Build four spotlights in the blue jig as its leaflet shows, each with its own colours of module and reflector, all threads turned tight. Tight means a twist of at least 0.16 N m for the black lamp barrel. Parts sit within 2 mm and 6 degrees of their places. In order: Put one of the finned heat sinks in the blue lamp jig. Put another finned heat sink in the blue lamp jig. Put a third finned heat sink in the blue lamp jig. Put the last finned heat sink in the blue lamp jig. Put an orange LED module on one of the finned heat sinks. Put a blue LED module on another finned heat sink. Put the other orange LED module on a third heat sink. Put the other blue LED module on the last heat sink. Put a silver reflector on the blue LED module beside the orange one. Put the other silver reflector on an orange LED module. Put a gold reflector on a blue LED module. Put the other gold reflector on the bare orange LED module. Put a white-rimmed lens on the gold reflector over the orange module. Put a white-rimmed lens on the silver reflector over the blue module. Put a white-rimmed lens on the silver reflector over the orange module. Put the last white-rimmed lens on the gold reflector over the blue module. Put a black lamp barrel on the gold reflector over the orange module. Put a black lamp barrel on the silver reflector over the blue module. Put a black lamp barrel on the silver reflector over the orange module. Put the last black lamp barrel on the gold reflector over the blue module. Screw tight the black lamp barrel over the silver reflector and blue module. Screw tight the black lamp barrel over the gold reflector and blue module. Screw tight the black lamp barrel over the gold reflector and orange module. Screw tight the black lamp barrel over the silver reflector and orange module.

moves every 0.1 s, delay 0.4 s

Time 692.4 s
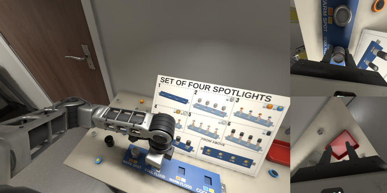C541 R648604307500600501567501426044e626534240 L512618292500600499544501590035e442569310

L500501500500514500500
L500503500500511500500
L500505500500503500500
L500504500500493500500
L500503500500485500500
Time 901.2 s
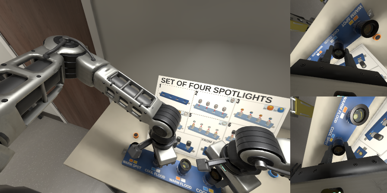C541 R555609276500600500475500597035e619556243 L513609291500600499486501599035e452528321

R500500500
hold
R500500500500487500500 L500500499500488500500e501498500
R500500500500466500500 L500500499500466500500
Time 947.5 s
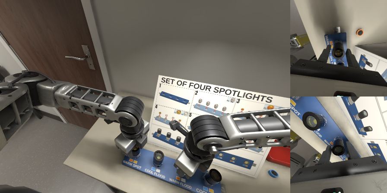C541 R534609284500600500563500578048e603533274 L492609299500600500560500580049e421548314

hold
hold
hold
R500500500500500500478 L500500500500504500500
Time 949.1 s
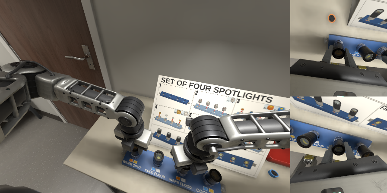C541 R534609284500600500600500506035e603536273 L492609299500600500587500451036e423542316

R500500501501556500500e501508497 L500500500500556500500e504489503
R500500501500552500500 L500500500500552500500
R500500501500533500500 L500500500500533500500
hold
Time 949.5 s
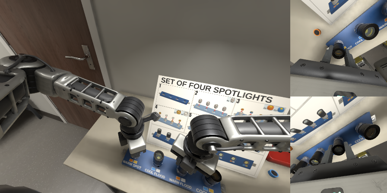C541 R534609284500600499572500431035e604541271 L492609298500600500523500403036e424538317

R500500501501502500500 L500500500500502500500
hold
hold
R500500501501522500500 L500500500500523500500
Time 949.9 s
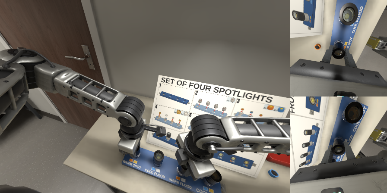C541 R534609284500600499521499402035e605544270 L492609298500600500465500406036e425534318

R500500501501545500500 L500500500500545500500
R500500501501555500500 L500500500500555500500e504489502
R500500501500556500500 L500500501500556500500
R500500501500556500500 L500500501500556500500
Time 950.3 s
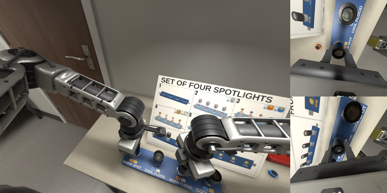C541 R534609284500600499517499401035e605544270 L492609298500600500461500408036e425534318

R500500501500556499500 L500499501500556500500
R500500501501556499500 L500499500500556499500
R500500501501556499500e499509497 L500499500500556499500e504490501
R500499501501555500500 L500500500500555500500
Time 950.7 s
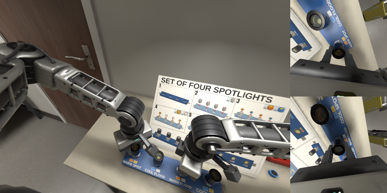C541 R534609284499600499441499419035e605549268 L492609299500600500407499464036e426531318

R501499501500555500500 L500500500500556500500
R501500501500556500500 L500500500500556500500
R500500501500556499500 L500499500500556499500e505490500
R500500501501556499500 L500499500500556500500
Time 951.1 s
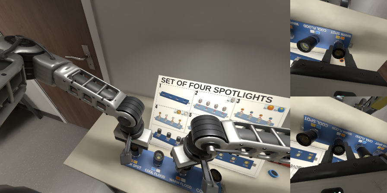C541 R534609284500600499401500487035e604554266 L492609298500600500410500543036e427528319

R500500500501556499500 L500499500500552500500
R500500500500556500500 L500500500500533500500
R500500500500552500500e497511495 L500500500500513500513
R500500500500533500500 L500500500500502500500
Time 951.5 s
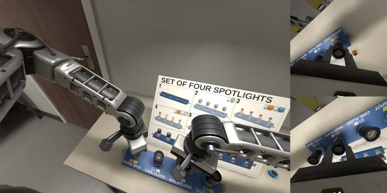C541 R534609284499600499423500564035e604560264 L492609299500600500470500595036e429524319

hold
R500500501500502500500
R500500500500500500514 L500500500500496500500
L500500500500477500500
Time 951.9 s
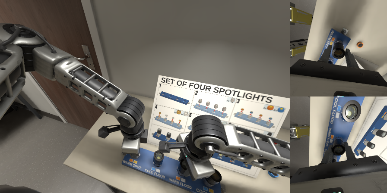C541 R534609284499600500488500599035e602566261 L492609298500600500509500600049e430522319

R500499500500496500500 L500500500500457500500
R500500500500477500500 L500500500500447500500e496505500
R500500500500457500500 L500500500500444500500
R500500500500447500500 L501500501500444500500
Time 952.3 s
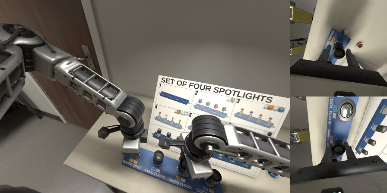C541 R534609284499600500493500600048e602566261 L492609299500600500503500600049e430522319

R500500500500445500500 L500500500500444500500
R500500500501444500500 L500500500500444500500
R500500500501444500500 L500500499500444500500e498507500
R500500500500444500500 L500500500500445500500
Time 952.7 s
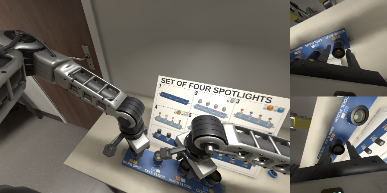C541 R534610284499600500453500588049e603564262 L492609298500600500432500574049e429525319

R500500500500444500500 L500500500500445500500
R500500500500444500500 L500500500500444500500
R500500500500445500500 L500500500500444500500e497507499
R500500500500445500500 L500500500500444500500
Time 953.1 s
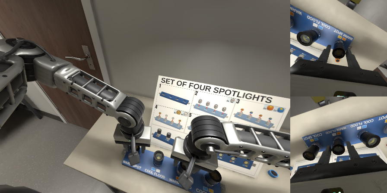C541 R534610284500600500403500525049e604558265 L492609299500600500400500501049e427529319

R500500500500444500500e501485506 L500500500499444500500
R500499500500444500500 L500500500499444500500
R500499500500444500500 L499500500500445501500e499507499
R500500500500444500500 L500500500500445501500
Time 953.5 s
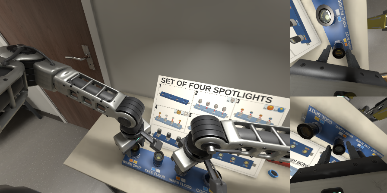C541 R534609284500600500415500447049e604553267 L492609299500600500431500428049e426533318

R500500500500444500500 L500500500500444500500
R500500500500445500500 L500500500500444500500
R500500500500445500500 L500500500500444500500e498507498
R500500500500444500500 L500501500500444500500
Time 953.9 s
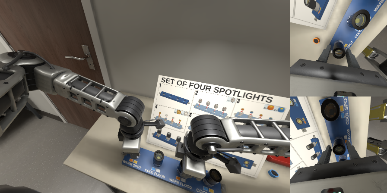C541 R534609284500600500481500402049e605547269 L492609299500600500505500400049e424536317

R500500500500444500500 L500500500500444500500
R500500500500444500500 L500500500500445500500
R500500500500444500500 L500500500500445500500e499507498
R500500500500445500500 L500500500500444500500
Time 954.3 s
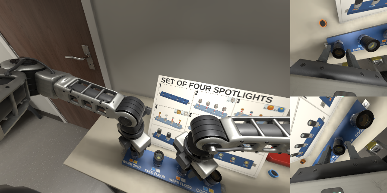C541 R534609284500600500558500419049e604543271 L492609299500600500577500436049e423540316

R500500500500445500500e498486504 L500500500500444500500
R500500500500444500500 L500500500500444500500
R500500500500444500500 L500500500500448500500
R500500500500444500500 L500500500500467500500
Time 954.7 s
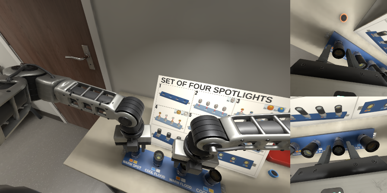C541 R534609284500600500599500487049e604538272 L492609299500600500599500512049e422544315

R500500500500448500500 L500500500500488500500
R500500500500467500500
hold
hold
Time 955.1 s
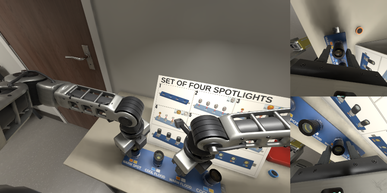C541 R534609284499600500577500564049e603533274 L492609299500600500564500577049e421548314

R500500500500500500500 L501500500500500500478
hold
L500500500
hold
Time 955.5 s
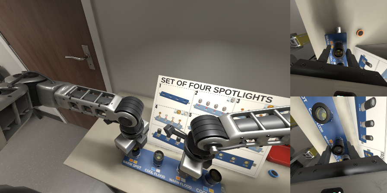C541 R534609284499600500547500588049e602531274 L492609299500600500560500580049e421549314

R500500500500500500478 L500500500500504500500
L500500500500523500500e502494502
R500500500500504500500 L500500500500543500500
R500500500500523500500 L500500500500553500500e502488504
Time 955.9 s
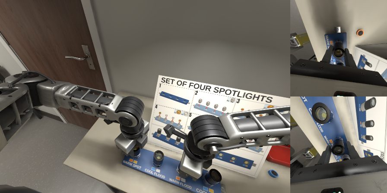C541 R534609284499600500546500589049e602531274 L492609299500600500560500580035e421549314

R500500500500543500500 L500500500500555500500
R500500500500553500500 L500500500500556500500
R500500500500556500500 L500500500500556500500
R500500500500556500500 L500500500500556500500e503490503
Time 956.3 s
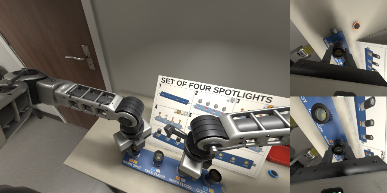C541 R534609284499600500552500586035e602531274 L492609299500600500587500548036e422547314

R500500501500556500500 L500500500500556500500
R500500501500556500500e502506498 L500500500500556500500
R500500501500556500500 L500500500500556500500
R500500501500556500500 L500500500500556500500e505488503
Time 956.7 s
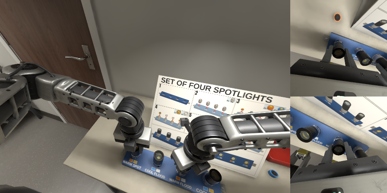C541 R534609284500600500597500525035e603535273 L492609298500600500595500469036e422543316

R500500501501556500500 L500500500500556500500
R500500501501556500500 L500500500500556500500
R500499501501556500500 L500500500500556500500
R500499501501556500500 L500500500500556500500
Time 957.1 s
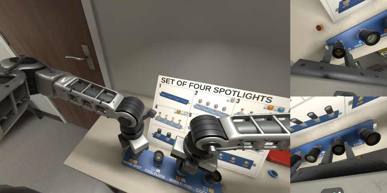C541 R534609284500600499585499447035e604539272 L492609298500600500543500410036e423539317

R500500501501556500500 L500500500500556500500e504490502
R500500501501556500500 L500500500500555500500
R500500501501555500500 L500500500500555499500
R500500501501555500500e500509496 L500500500500556499500
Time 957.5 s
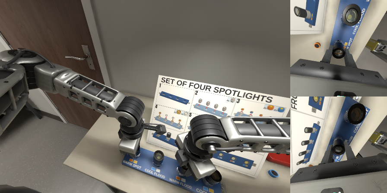C541 R534609284500600499519499402035e604544271 L492609298500600500463499407036e425535318

R500500501501556500500 L500500500500556500500
R500500501501556500500e500507497 L501500500500556500500e505489502
R500500501500552500500 L500500500500552500500
R500500501500533500500 L500500500500533499500
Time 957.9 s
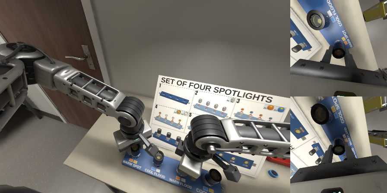C541 R534609284500600499442499419035e605549269 L492609298500600500407500463036e426531318

R500499500500513500500 L500499500500513500500
hold
R500500500
R500500500501503500500 L500500500500503500500
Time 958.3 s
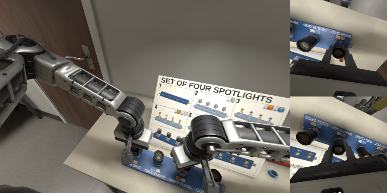C541 R534609284499600499402499481035e605553267 L492609299500600500407500537036e428528319

R500500500500522500500 L500500500500522499500
R500500500500543500500 L500500500500543499500
R500500500500554500500 L500500500500554500500
R500500500500556500500 L501500500500556500500e507489501
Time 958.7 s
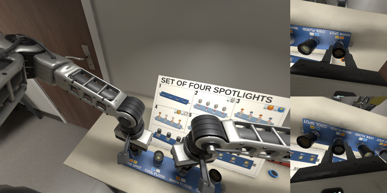C541 R534609284499600500401499487035e605553267 L492609298500600500409500542036e428527319

R500499500500556500500 L500499500500556500500
R500499500500555500500 L500499500500552500500
R500500501500555500500 L500500500500533500500
R500500501500552500500 L500500500500513500513
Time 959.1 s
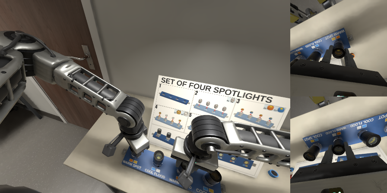C541 R534609284500600500412500547035e604557265 L492609298500600500451500587036e429526319

R500500501500534500500
hold
hold
R500500501501500500513 L500500500500496500500
